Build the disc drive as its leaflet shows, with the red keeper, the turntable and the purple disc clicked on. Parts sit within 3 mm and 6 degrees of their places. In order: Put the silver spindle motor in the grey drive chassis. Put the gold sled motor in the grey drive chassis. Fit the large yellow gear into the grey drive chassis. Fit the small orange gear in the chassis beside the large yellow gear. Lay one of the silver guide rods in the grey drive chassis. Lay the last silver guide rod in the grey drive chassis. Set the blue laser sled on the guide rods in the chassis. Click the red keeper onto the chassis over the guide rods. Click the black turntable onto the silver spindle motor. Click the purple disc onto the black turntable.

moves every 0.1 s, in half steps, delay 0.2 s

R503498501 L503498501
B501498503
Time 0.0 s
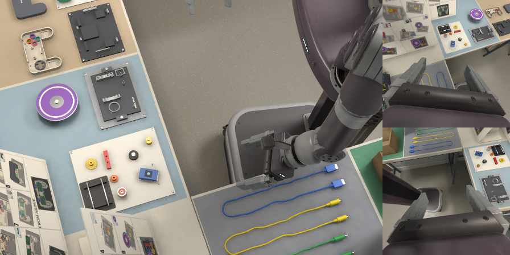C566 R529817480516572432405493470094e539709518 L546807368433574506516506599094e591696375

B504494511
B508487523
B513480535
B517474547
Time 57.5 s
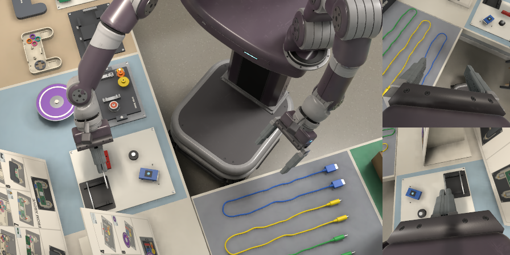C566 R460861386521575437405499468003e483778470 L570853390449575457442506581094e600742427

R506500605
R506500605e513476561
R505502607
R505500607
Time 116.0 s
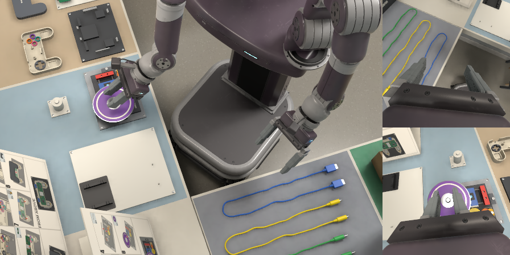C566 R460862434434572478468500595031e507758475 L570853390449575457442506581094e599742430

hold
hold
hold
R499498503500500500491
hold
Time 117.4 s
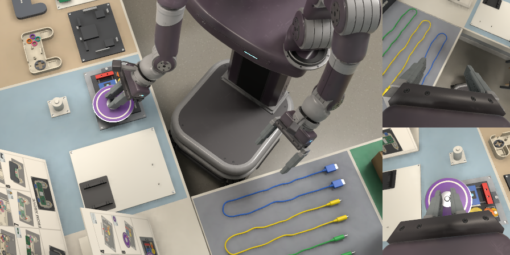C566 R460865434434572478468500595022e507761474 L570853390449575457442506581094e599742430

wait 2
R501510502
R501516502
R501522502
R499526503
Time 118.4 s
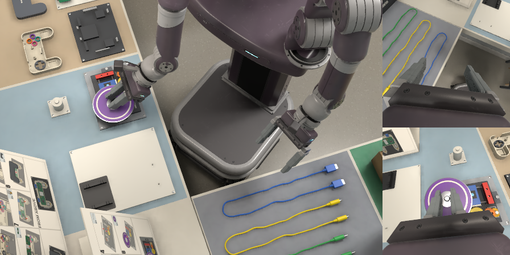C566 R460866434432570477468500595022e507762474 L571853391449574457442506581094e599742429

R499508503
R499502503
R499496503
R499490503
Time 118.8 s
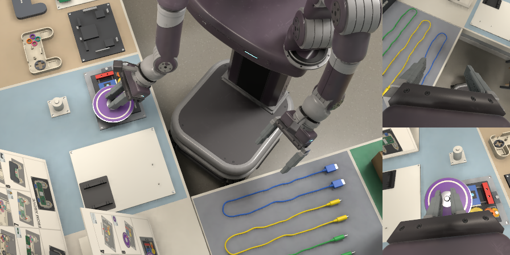C566 R460866434433571478468500595022e507761474 L570853390449575457442506581094e599742430

R499482503
R501482502
R501486502
R501492502
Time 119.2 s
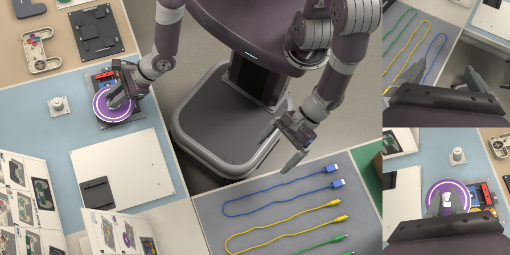C566 R460863434434572478468500595022e508759475 L570853390449575457442506581094e599742430

hold
hold
R501482502500500500540
R508462503500500500540
R525442510500500500540
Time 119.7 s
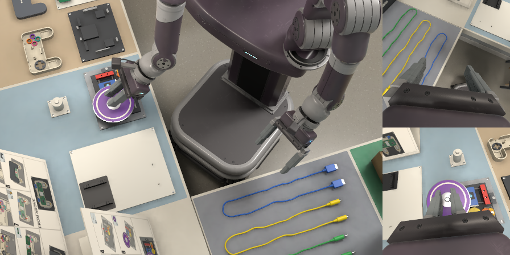C566 R460862434434572478468500595022e508757476 L570853390449575457442506581094e599742430

R543432516500500500518
R552430518
R553434520
R546444519
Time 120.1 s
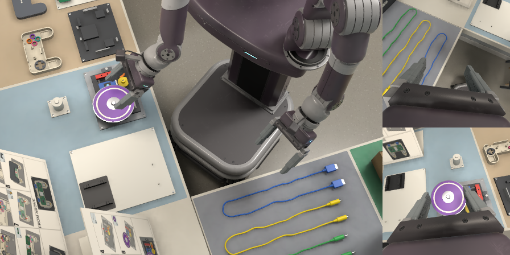C566 R466850436434572478468500595080e514747484 L570853390449575457442506581094e599742430

R537454513
R525468510
R516480507
R508490503
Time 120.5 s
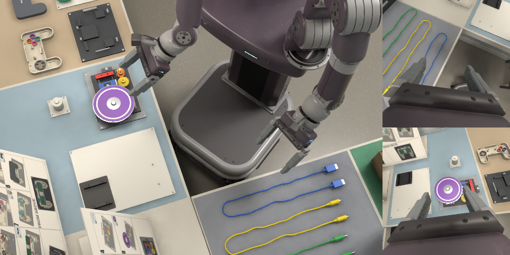C566 R476839439434572478468500595080e518740492 L570853390449575457442506581094e599742430

hold
hold
hold
hold
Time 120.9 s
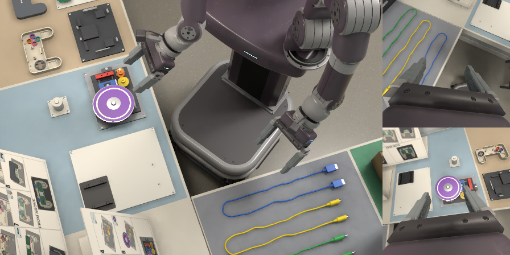C566 R477837440434572478468500595080e519739492 L570853390449575457442506581094e599742430

hold
hold
hold
hold
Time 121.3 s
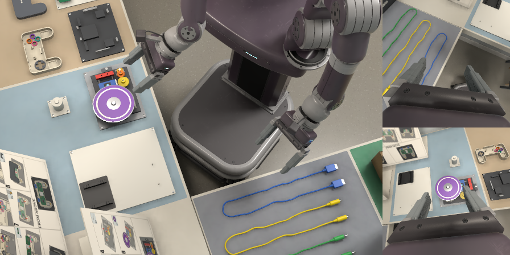C566 R477837440434572478468499595080e519739492 L570853390449575457442506581094e599742430

hold
hold
hold
hold
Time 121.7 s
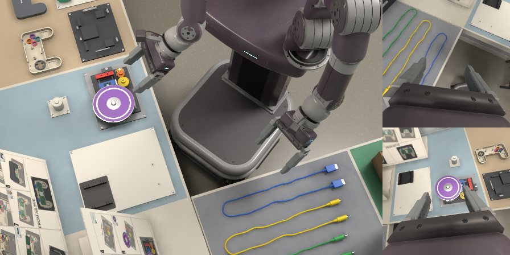C566 R477837440434572478468499595080e519739492 L570853390449575457442506581094e599742430

done
